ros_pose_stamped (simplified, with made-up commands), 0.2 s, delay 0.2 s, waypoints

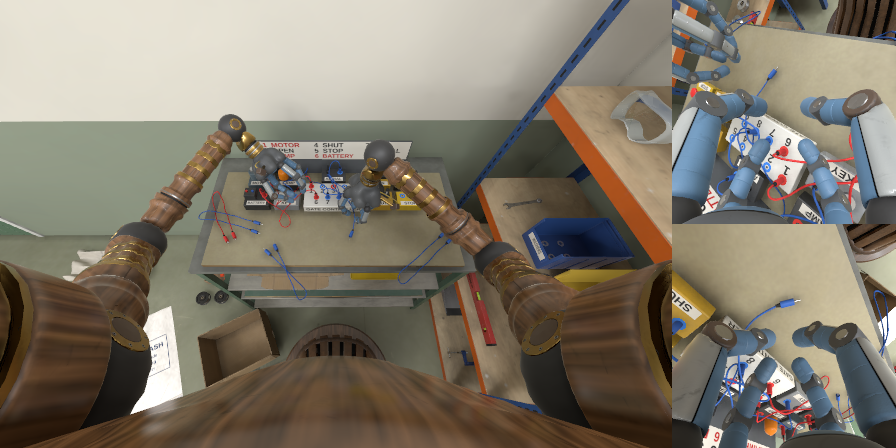R 580 -73 178, 1 15 -99, -16 98 14, 34, tips 0 -27 179, 27 0 179, 0 27 179, -27 0 179. L 644 147 218, -32 -63 -71, -88 47 -1, 58, tips 0 39 179, 39 0 179, 0 -39 179, -39 0 179. Base. Head 0 60. Camera 104 2 919, 50 0 -87, 0 -100 0
right_pose: {position: {x: 0.5803, y: -0.0729, z: 0.1779}, orientation: {x: -0.082, y: 0.994, z: 0.073, w: 0.011}}
right_gripper: {position: 0.0340}
right_thumb: {thumb_x: 0.0000, thumb_y: -0.0266, thumb_z: 0.1786}
right_index: {index_x: 0.0271, index_y: -0.0001, index_z: 0.1791}
right_middle: {middle_x: -0.0001, middle_y: 0.0270, middle_z: 0.1793}
right_ring: {ring_x: -0.0268, ring_y: -0.0002, ring_z: 0.1789}
left_pose: {position: {x: 0.6438, y: 0.1469, z: 0.2176}, orientation: {x: 0.475, y: -0.792, z: 0.201, w: 0.326}}
left_gripper: {position: 0.0584}
left_thumb: {thumb_x: 0.0000, thumb_y: 0.0392, thumb_z: 0.1792}
left_index: {index_x: 0.0393, index_y: 0.0000, index_z: 0.1789}
left_middle: {middle_x: -0.0001, middle_y: -0.0388, middle_z: 0.1787}
left_ring: {ring_x: -0.0388, ring_y: 0.0000, ring_z: 0.1789}
base: {forward: 0.0000, left: 0.0000, turn_left: 0.000}
head: {pan: -0.001, tilt: 1.047}

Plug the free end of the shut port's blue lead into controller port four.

right_pose: {position: {x: 0.5560, y: -0.0262, z: 0.1071}, orientation: {x: -0.195, y: 0.981, z: 0.004, w: 0.002}}
right_index: {index_x: 0.0270, index_y: -0.0002, index_z: 0.1792}
right_middle: {middle_x: 0.0000, middle_y: 0.0269, middle_z: 0.1793}
right_ring: {ring_x: -0.0261, ring_y: 0.0004, ring_z: 0.1788}
left_pose: {position: {x: 0.6438, y: 0.1465, z: 0.2170}, orientation: {x: 0.476, y: -0.792, z: 0.198, w: 0.327}}
left_gripper: {position: 0.0581}
left_thumb: {thumb_x: 0.0000, thumb_y: 0.0394, thumb_z: 0.1785}
left_index: {index_x: 0.0404, index_y: 0.0000, index_z: 0.1787}
left_middle: {middle_x: -0.0001, middle_y: -0.0391, middle_z: 0.1789}
left_ring: {ring_x: -0.0402, ring_y: 0.0000, ring_z: 0.1788}
base: {forward: 0.0001, left: -0.0004, turn_left: 0.001}
head: {pan: 0.001, tilt: 1.048}
